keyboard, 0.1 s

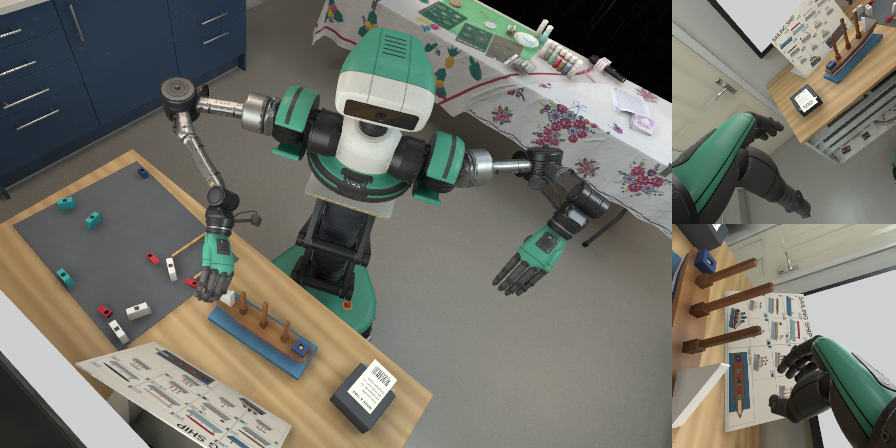R -144 945 433, -39 78 -49, 47 -29 -83, 31, tips 15 23 124, 21 69 125, 4 70 125, -12 71 122, -27 75 109. L 557 782 472, 0 100 0, 70 -1 72, 96, tips 15 12 123, 21 -106 124, 4 -106 125, -13 -107 122, -28 -104 102. Base. Camera 1146, 14 81 57, 98 -17 0

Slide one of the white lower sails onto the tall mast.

R> a9 f4 w1 e3 l2 x1 thumb 1 1 0 index 0 -1 -1 ring 0 -2 0 little 0 -2 0
